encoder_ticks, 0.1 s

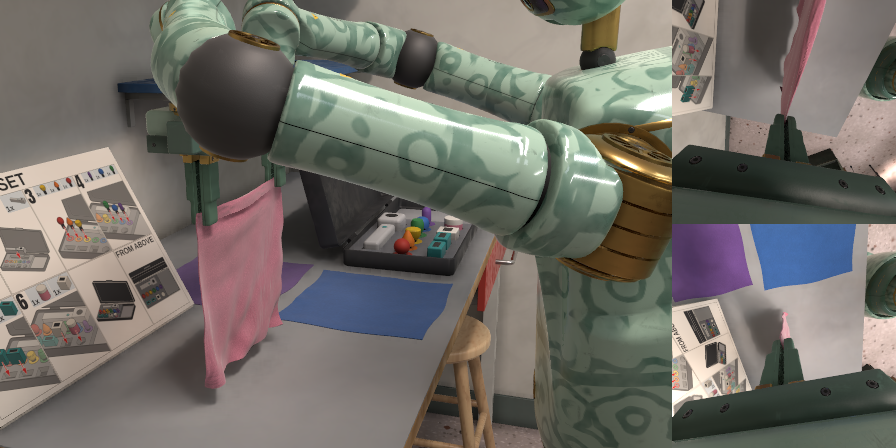R joints 120 20 -88 84 -119 124 -68, 539 -78 251, 1 -1 -100, -100 0 -1, 3. L joints 123 28 -92 88 148 -121 12, 540 132 251, 0 0 -100, -100 0 0, 3. Torso joints 220. Base. Camera 135 863 469, 30 -91 -27, -95 -31 -1
3413,2279,1052,3005,695,3458,1278,3,3451,2372,996,3052,3736,674,2181,3,220,0,0,2048

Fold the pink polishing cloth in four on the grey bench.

3414,2279,1052,3005,694,3459,1277,6,3451,2372,996,3052,3737,673,2181,6,220,0,0,2048
